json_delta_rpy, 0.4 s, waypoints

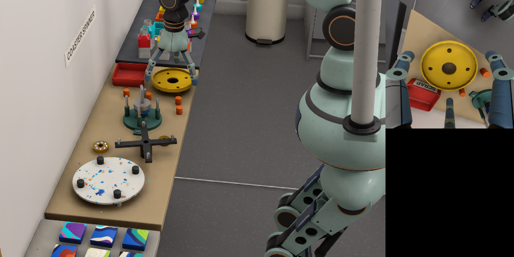R 476 -81 853, 2 1 -100, -16 99 0, 142, tips 0 -82 147, 71 41 146, -70 41 147. Base. Camera -41 1542 1840, 22 -79 -57, -96 -28 2

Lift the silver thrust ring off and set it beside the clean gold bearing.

{"arm": {"position": {"x": 5.0, "y": 37.8, "z": 47.9}, "rotation": {"roll": 0.2, "pitch": 0.4, "yaw": -8.5}, "grip": 0.79, "thumb": {"thumb_x": 0.0, "thumb_y": 16.7, "thumb_z": 0.4}, "index": {"index_x": -18.9, "index_y": -10.0, "index_z": 0.6}, "middle": {"middle_x": 17.1, "middle_y": -9.8, "middle_z": 0.5}}, "base": {"forward": 0.1, "left": 0.0, "turn_left": 0.0}}
